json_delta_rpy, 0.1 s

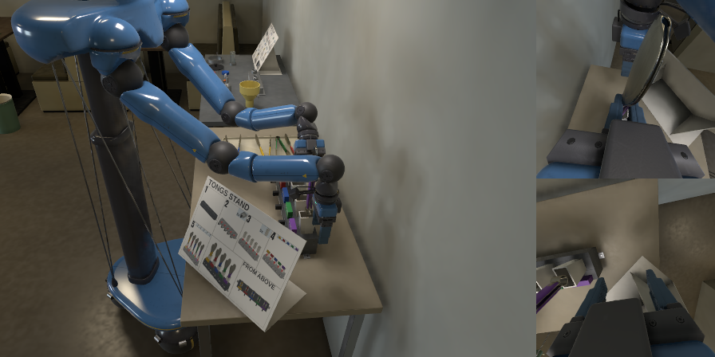R 693 -352 216, 0 0 -100, 25 -97 0, 71. L 652 -198 296, 18 -74 -65, -97 -24 0, 15. Base. Camera 623 -1194 992, -9 81 -58, 99 14 4

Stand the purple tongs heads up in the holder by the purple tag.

{"left": {"position": {"x": 0.6, "y": -0.1, "z": -7.7}, "rotation": {"roll": 0.0, "pitch": 0.0, "yaw": 0.2}, "grip": 0.08}}
